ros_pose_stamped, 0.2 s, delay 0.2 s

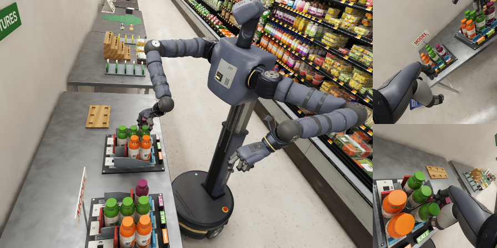R 503 -81 176, -2 -2 -100, 32 -95 2, 38, tips 15 20 124, 25 73 126, 6 72 126, -10 42 56, -22 42 51. L 370 429 320, 1 0 -100, -91 42 -1, 50, tips 15 -14 124, 23 -79 125, 7 -79 125, -10 -40 66, -21 -39 60. Base. Camera 944 759 921, -52 -62 -59, -82 54 16
right_pose: {position: {x: 0.5032, y: -0.0809, z: 0.1760}, orientation: {x: 0.987, y: 0.161, z: -0.010, w: 0.009}}
right_gripper: {position: 0.0377}
right_thumb: {thumb_x: 0.0148, thumb_y: 0.0197, thumb_z: 0.1244}
right_index: {index_x: 0.0246, index_y: 0.0726, index_z: 0.1259}
right_middle: {middle_x: 0.0064, middle_y: 0.0722, middle_z: 0.1257}
right_ring: {ring_x: -0.0099, ring_y: 0.0421, ring_z: 0.0562}
right_little: {little_x: -0.0218, little_y: 0.0419, little_z: 0.0509}
left_pose: {position: {x: 0.3699, y: 0.4292, z: 0.3202}, orientation: {x: -0.537, y: 0.843, z: -0.002, w: 0.002}}
left_gripper: {position: 0.0503}
left_thumb: {thumb_x: 0.0153, thumb_y: -0.0141, thumb_z: 0.1239}
left_index: {index_x: 0.0235, index_y: -0.0794, index_z: 0.1252}
left_middle: {middle_x: 0.0066, middle_y: -0.0793, middle_z: 0.1250}
left_ring: {ring_x: -0.0098, ring_y: -0.0403, ring_z: 0.0661}
left_little: {little_x: -0.0215, little_y: -0.0388, little_z: 0.0598}
base: {forward: 0.0000, left: 0.0000, turn_left: 0.000}

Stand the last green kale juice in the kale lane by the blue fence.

right_pose: {position: {x: 0.5035, y: -0.0816, z: 0.1889}, orientation: {x: 0.987, y: 0.161, z: -0.010, w: 0.009}}
right_gripper: {position: 0.0512}
right_thumb: {thumb_x: 0.0155, thumb_y: 0.0133, thumb_z: 0.1244}
right_index: {index_x: 0.0236, index_y: 0.0796, index_z: 0.1259}
right_middle: {middle_x: 0.0064, middle_y: 0.0803, middle_z: 0.1258}
right_ring: {ring_x: -0.0098, ring_y: 0.0397, ring_z: 0.0618}
right_little: {little_x: -0.0218, little_y: 0.0395, little_z: 0.0551}
left_pose: {position: {x: 0.3700, y: 0.4290, z: 0.3203}, orientation: {x: -0.537, y: 0.843, z: -0.002, w: 0.002}}
left_thumb: {thumb_x: 0.0153, thumb_y: -0.0137, thumb_z: 0.1239}
left_index: {index_x: 0.0234, index_y: -0.0795, index_z: 0.1252}
left_middle: {middle_x: 0.0066, middle_y: -0.0792, middle_z: 0.1249}
left_ring: {ring_x: -0.0099, ring_y: -0.0403, ring_z: 0.0654}
left_little: {little_x: -0.0212, little_y: -0.0387, little_z: 0.0598}
